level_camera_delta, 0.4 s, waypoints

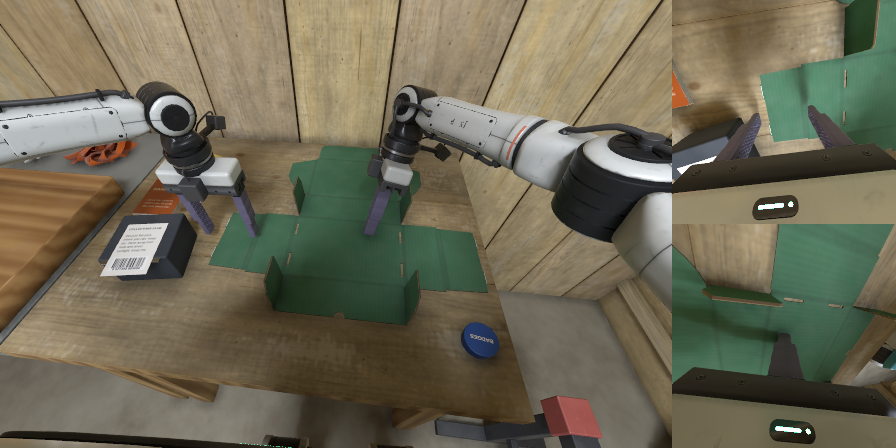R 75 467 387, -24 93 -29, -5 -31 -95, 0. L -222 445 369, 5 100 0, 99 -5 -11, 88. Base. Camera 484, 0 76 65, 100 0 0

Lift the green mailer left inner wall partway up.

R500515501500500500500 L501503502500500500500 B500500500
